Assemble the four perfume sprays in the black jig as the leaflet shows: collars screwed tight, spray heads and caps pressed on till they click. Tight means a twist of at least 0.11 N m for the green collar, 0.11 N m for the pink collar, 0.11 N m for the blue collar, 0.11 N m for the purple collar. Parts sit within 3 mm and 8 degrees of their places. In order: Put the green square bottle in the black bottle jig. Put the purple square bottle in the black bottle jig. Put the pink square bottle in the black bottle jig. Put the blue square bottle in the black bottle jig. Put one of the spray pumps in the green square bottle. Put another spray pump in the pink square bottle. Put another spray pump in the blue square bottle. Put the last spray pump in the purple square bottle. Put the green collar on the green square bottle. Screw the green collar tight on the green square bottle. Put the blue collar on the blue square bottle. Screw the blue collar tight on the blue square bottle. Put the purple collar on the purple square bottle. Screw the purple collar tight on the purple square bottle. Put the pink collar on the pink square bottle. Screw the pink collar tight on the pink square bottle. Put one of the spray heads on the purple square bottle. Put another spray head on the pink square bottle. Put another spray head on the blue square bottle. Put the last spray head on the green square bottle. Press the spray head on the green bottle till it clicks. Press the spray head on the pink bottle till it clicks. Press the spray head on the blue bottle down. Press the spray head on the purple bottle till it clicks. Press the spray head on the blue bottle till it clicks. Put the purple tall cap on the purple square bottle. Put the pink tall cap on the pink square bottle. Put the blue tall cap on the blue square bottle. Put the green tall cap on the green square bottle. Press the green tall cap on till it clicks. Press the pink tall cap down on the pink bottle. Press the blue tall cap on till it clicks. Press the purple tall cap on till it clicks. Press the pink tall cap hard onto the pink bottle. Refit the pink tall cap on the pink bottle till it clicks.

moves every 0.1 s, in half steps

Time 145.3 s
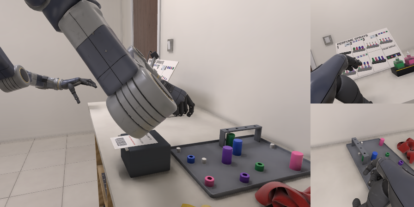C514 R518554419519588543591501459040t515510615i515586619m506544574r490540566l478539559e492525332 L408559523573566484433566468096t515512623i521394624m504394625r487393622l472396602e360530452

R594496416473540513500t500493508i500505504e515490506
R593496418474538516500t500490507i500508503e521484507
R594496416475538516500t501487503i500511501e528478508
R595498414477536517500t501487500i500511500e530474507
R594498416482534518500t500491498i501508498e533470506
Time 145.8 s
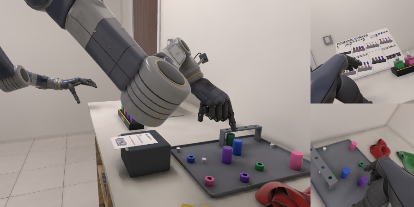C514 R544554396515598515571500429065t516493624i515602625m506544574r490540566l478539559e497520333 L408559523573566484433566468096t515512623i521394624m504394625r487393622l472396602e360530452

R594498416484532517500e533466506
R591502417485528515500e532466508
R579518427489524512500e524474510
R562534442493518510500e518486514
R537544465495512506500e508498515
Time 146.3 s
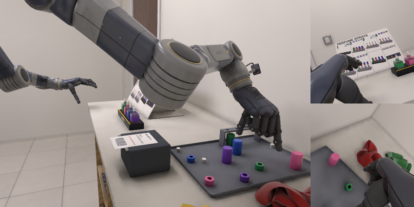C514 R567560374501600501550500413069t515488623i515602625m506544574r490540566l478539559e504513335 L408559523573566484433566468096t515512623i521394624m504394625r487393622l472396602e360530452

R516544483496506503500e503506515
R503528495
hold
hold
hold
